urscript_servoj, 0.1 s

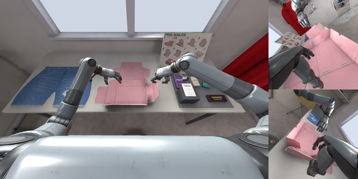R joints 28 68 -37 119 91 -59 -36, 487 -170 162, 0 0 -100, 19 98 0, 21, tips 17 20 107, 26 72 109, 6 44 75, -13 40 67. L joints 17 28 -11 101 69 -86 -55, 530 161 106, 1 -11 -99, -16 98 -11, 88, tips 16 5 124, 28 -99 125, 6 -100 124, -17 -99 121. Torso joints 667. Base. Camera 118 0 667, 52 0 -85, 0 -100 0
servoj([0.4888, 1.1954, -0.6459, 2.0816, 1.5944, -1.0340, -0.6298]) # right
rq_move(199) # right
set_thumb([0.017, 0.020, 0.107]) # right
set_index([0.026, 0.072, 0.109]) # right
set_middle([0.006, 0.044, 0.075]) # right
set_ring([-0.013, 0.040, 0.067]) # right
servoj([0.2897, 0.4816, -0.1880, 1.7552, 1.2062, -1.5024, -0.9566]) # left
rq_move(21) # left
set_thumb([0.016, 0.005, 0.124]) # left
set_index([0.028, -0.099, 0.125]) # left
set_middle([0.006, -0.100, 0.124]) # left
set_ring([-0.017, -0.099, 0.121]) # left
set_torso([0.667])
set_base([0.000, 0.000, 0.0000])

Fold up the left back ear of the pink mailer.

servoj([0.4894, 1.1943, -0.6482, 2.0805, 1.5926, -1.0347, -0.6301]) # right
rq_move(198) # right
set_index([0.027, 0.072, 0.109]) # right
servoj([0.3186, 0.5140, -0.1111, 1.6822, 1.2845, -1.5386, -1.0203]) # left
rq_move(23) # left
set_index([0.028, -0.098, 0.125]) # left
set_middle([0.006, -0.099, 0.125]) # left
set_base([0.000, 0.000, 0.0002])
